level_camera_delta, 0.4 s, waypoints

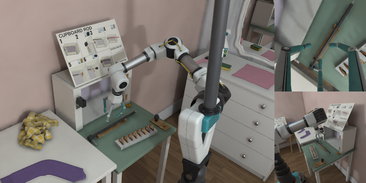R -93 1033 1309, -18 97 18, 70 26 -66, 73, tips 0 -43 199, 37 21 199, -37 21 200. Base. Camera 1133, 4 54 84, 100 -7 0

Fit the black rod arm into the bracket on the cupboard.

R503557500480500479501t500500500i500500500m500500500 B500500500
